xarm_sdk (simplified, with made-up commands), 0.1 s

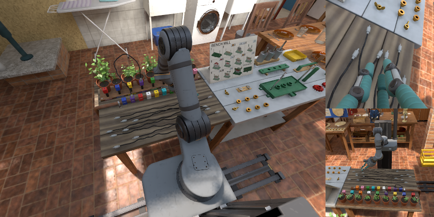R 501 -209 144, -5 -70 -71, -37 -65 66, 21. Base. Head -17 54. Camera 10 148 790, 56 -17 -81, -29 -96 0
arm.set_servo_cartesian([501.0, -209.4, 143.6, 137.0, -13.1, -17.9])
arm.set_gripper_position(139)
base.move(0.0, 0.0, 0.0)
head.move(-16.9, 54.0)

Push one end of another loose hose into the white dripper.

arm.set_servo_cartesian([492.8, -238.9, 101.9, 128.8, -4.7, -10.3])
base.move(0.0, -0.1, 0.0)
